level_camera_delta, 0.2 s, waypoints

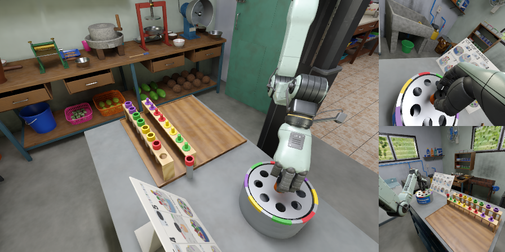R 278 482 319, 1 100 0, -40 1 -92, 27, tips 20 32 148, 31 77 150, 8 79 150, -13 50 69. Camera 648, 0 65 76, 100 0 0

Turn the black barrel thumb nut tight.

R500501500500537500485t502523494i498489497m499486495r500501498
